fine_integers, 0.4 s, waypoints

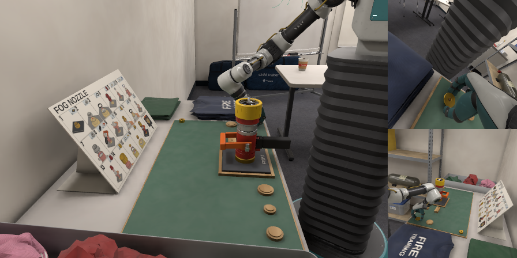R 242 -379 29, -2 3 -100, -50 87 3, 32, tips 15 21 125, 24 68 126, 6 68 126, -10 40 66, -22 39 60. Base. Camera 1241 59 490, -72 -55 -42, -60 80 -2
24241,-37946,2927,8050,-30228,-507,3210,1505,2092,12469,2360,6826,12556,642,6778,12559,-996,4023,6602,-2155,3903,5992,0,0,0

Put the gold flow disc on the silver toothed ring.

24257,-37946,2912,8050,-30230,-508,1494,1609,3523,12158,2294,6154,12434,630,6158,12335,-991,4019,6127,-2000,3908,5516,12,3,0
